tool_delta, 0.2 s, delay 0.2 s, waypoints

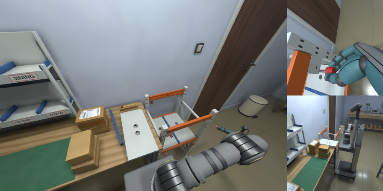R 563 639 401, -59 31 74, 73 60 33, 12, tips 13 25 104, 18 50 105, 4 49 106. Base. Camera 711, 0 63 78, 100 0 0

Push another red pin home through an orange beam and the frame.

R483540550499515524488t499508498i500496499m500497499 B500500500
